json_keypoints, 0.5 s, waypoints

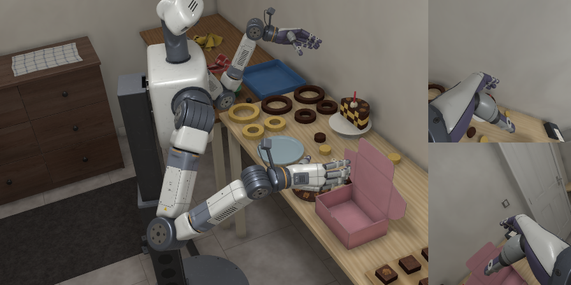R 413 -391 413, 70 66 -28, 71 -67 20, 96, tips 15 -12 123, 21 106 124, 4 106 125, -13 107 122, -28 104 102. L 558 265 441, 55 -72 -42, -80 -60 -1, 96, tips 15 12 123, 20 -106 124, 4 -98 125, -13 -103 122, -28 -103 103. Base. Camera 37 -1410 1271, 6 81 -59, 99 -13 -9
{"right": {"points": [329.4, -470.3, 446.4, 371.9, -352.3, 401.4, 454.6, -430.2, 424.8], "thumb": [14.9, -12.0, 123.1], "index": [21.1, 105.6, 124.2], "middle": [3.9, 106.3, 125.3], "ring": [-12.6, 106.7, 121.6], "little": [-28.1, 104.4, 102.2]}, "left": {"points": [492.2, 351.5, 491.5, 511.4, 229.9, 440.6, 604.2, 299.4, 441.7], "thumb": [15.0, 12.0, 123.1], "index": [20.1, -105.7, 124.2], "middle": [4.0, -97.9, 125.0], "ring": [-12.5, -102.9, 122.1], "little": [-28.0, -102.9, 103.0]}, "base": [0.0, 0.0, 0.000]}

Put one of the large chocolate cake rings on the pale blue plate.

{"right": {"points": [329.5, -470.3, 446.5, 372.0, -352.2, 401.5, 454.7, -430.1, 424.9]}, "left": {"points": [492.2, 351.7, 491.5, 521.3, 237.3, 440.8, 594.4, 292.1, 441.7], "index": [15.1, -105.7, 124.2], "middle": [5.8, -43.4, 77.9], "ring": [-9.7, -39.5, 69.7], "little": [-21.2, -38.3, 61.0]}, "base": [-0.1, 0.5, 0.000]}
